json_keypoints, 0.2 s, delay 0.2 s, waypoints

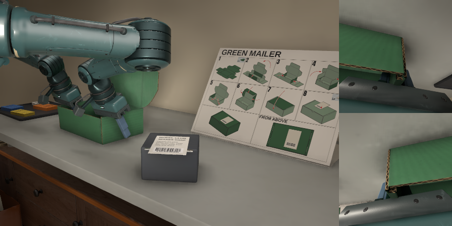R 478 -110 883, 43 -4 -90, 1 100 -4, 22. L 485 137 882, 41 2 -91, 4 100 4, 22. Base. Camera -121 -818 1159, 73 64 -23, 66 -75 0
{"right": {"points": [426.6, -104.9, 991.7, 477.7, -131.1, 884.2, 478.3, -88.9, 882.5]}, "left": {"points": [436.6, 134.7, 991.3, 486.0, 157.4, 882.4, 484.3, 115.8, 880.8]}, "base": [0.0, 0.0, 0.000]}

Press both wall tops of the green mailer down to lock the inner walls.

{"right": {"points": [426.7, -107.4, 970.9, 477.7, -135.5, 863.9, 478.6, -94.1, 861.5]}, "left": {"points": [431.2, 137.1, 970.1, 483.7, 161.8, 863.0, 482.2, 120.4, 860.8]}, "base": [-0.1, 0.0, 0.000]}
